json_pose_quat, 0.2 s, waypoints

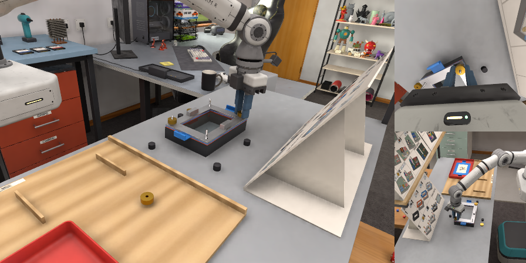R 638 441 61, 0 0 -100, 87 -48 0, 22. Base. Camera 881 -238 369, -44 77 -47, 85 52 6
{"arm": {"position": [0.638, 0.441, 0.061], "rotation": [0.000, 0.862, 0.508, 0.001], "gripper": 0.022}, "base": [0.000, 0.000, 0.000]}

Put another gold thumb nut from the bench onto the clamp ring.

{"arm": {"position": [0.639, 0.441, 0.059], "rotation": [0.000, 0.961, 0.278, 0.000], "gripper": 0.013}}
